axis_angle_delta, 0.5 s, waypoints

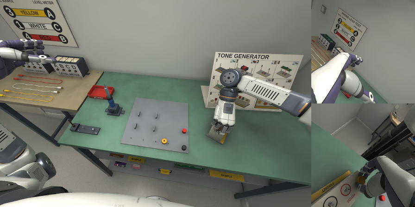R 462 -229 929, 0 0 -100, -100 4 0, 16, tips 15 30 124, 24 61 126, 6 62 125, -10 40 63, -21 39 56. L 443 400 1247, 76 -56 -33, -61 -79 -6, 96, tips 15 12 123, 21 -106 124, 4 -106 125, -13 -107 122, -28 -104 102. Base. Camera 126 12 1446, 64 10 -76, 15 -99 0

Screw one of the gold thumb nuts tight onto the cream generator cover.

right position: 0.0 0.0 0.0; rotation: 0.00 0.00 -1.00 46.4; gripper: 0.1; thumb: 0.2 1.9 -0.6; index: -0.2 -1.2 -0.4; middle: 0.0 -1.1 -0.4; ring: 0.0 0.0 -0.5; little: 0.0 0.1 -0.3
left position: 0.0 0.0 0.0
base: 0.0 0.0 0.0
